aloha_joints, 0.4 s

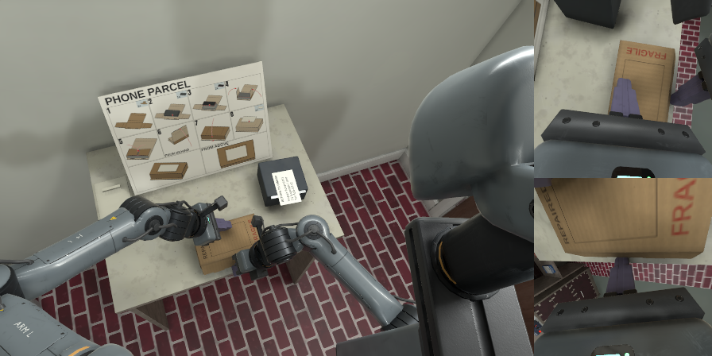R joints 16 -4 -43 79 -68 -59 -86, 328 153 817, -6 43 -90, 30 -85 -42, 0. L joints 44 60 -79 106 -33 -9 -136, 434 191 857, 26 -52 -81, -94 -33 -9, 0. Torso joints 500. Base. Camera 94 154 1826, 45 -7 -89, 0 -100 8
[0.763, 1.054, -1.385, 1.844, -0.578, -0.158, -2.379, 0.00, 0.286, -0.075, -0.750, 1.374, -1.191, -1.030, -1.496, 0.00, 0.500, 0.000, 0.000, 0.000]

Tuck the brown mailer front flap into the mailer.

[0.759, 1.049, -1.390, 1.838, -0.579, -0.161, -2.382, 0.00, 0.321, -0.091, -0.745, 1.336, -1.181, -1.019, -1.506, 0.00, 0.500, 0.000, 0.000, 0.000]
